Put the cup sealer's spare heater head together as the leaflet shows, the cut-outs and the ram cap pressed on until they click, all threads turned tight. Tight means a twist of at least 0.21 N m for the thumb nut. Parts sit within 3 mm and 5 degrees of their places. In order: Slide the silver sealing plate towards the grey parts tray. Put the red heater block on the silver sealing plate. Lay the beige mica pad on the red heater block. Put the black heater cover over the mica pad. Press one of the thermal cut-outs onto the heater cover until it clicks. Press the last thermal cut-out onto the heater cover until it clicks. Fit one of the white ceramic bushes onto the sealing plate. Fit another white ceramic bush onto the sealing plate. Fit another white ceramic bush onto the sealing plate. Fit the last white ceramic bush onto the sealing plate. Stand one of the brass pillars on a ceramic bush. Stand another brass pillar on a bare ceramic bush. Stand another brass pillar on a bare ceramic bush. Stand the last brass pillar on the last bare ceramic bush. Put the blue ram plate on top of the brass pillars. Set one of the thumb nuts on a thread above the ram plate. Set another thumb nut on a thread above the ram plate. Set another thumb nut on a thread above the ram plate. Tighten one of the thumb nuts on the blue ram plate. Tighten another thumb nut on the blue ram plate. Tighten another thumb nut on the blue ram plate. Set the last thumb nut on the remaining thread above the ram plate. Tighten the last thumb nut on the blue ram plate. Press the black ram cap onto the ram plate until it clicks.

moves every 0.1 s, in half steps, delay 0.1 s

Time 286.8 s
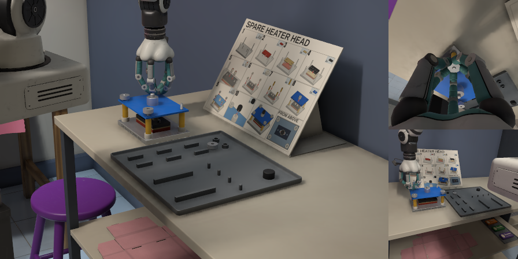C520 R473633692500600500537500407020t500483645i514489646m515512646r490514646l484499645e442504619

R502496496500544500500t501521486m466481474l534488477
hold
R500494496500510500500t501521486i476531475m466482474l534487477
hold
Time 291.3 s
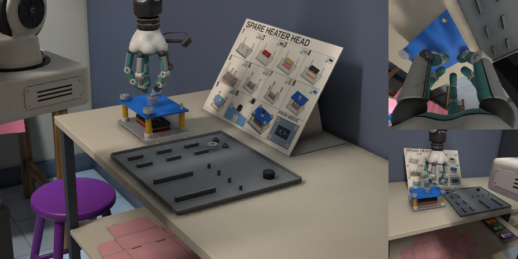C520 R470620654500600501420501440036t500474646i525492647m515521647r485521647l475492647e438479596

R496510458498474500500
R498514470500482500500
R499514482500488500500
hold
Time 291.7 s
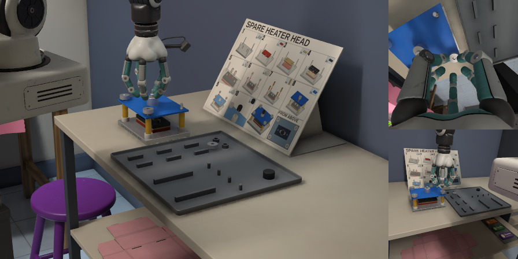C520 R470622647500600500430500429036t500474646i525492647m515521647r485521647l475492647e439478594

R500500496
hold
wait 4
R500514498
R500530498
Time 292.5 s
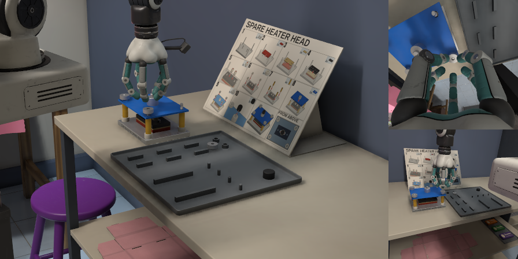C520 R470623647500600500430500429036t500474646i525492647m515521647r485521647l475492647e439479595

R502534498
R502528498
R500524496
R498520496
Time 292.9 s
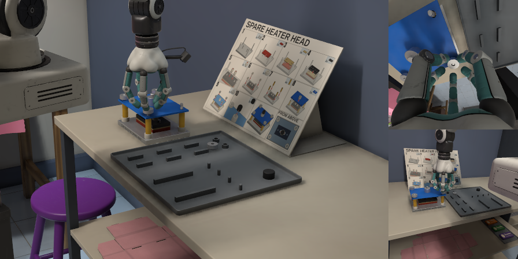C520 R470630647500600500430500429036t500474646i525492647m515521647r485521647l475492647e442483599

R500512498
hold
R500498496
hold
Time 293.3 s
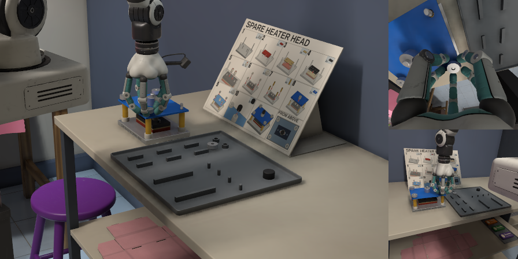C520 R470633647500600500430500429036t500474646i525492647m515521647r485521647l475492647e442484600

Rt500501500i499501500m499498500r501499500l502501500
R500498498500502500500t500505500i495502500m497496500r503496500l505502500
R500498498500506500500t500508500i492503500m497495500r505493500l508503500
R500498498502524500500t500507500i495502500m497496500r503496500l505502500
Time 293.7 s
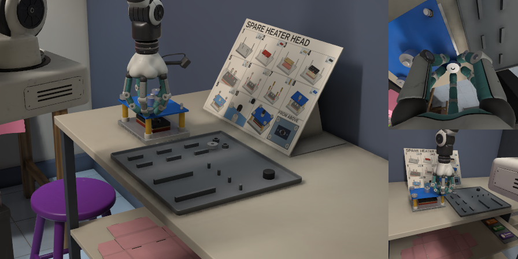C520 R470632647500600500429500429031t500476646i522493647m514519647r486519647l478493647e442484600

R500498496502546500500t500505500i495502500m497496500r503496500l505502500
R500498496500574502500t500501499i499500499r501498499l503500499
R500498496500596502500t500505497i493502496m496495496r504493496l507502496
R500500498500606500500t500509495i488504493m493490493r507488493l513503493
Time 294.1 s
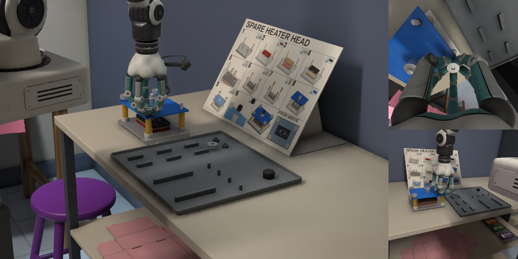C520 R470632647500600500407500464025t500480647i519494647m512516648r489517647l481494647e443484600

R500498498500608500500t500512494i485506492m491488491r509486491l516505491
R500498498500608500500
R500498496500608500500
R498496496500608500500r508486492l515504492
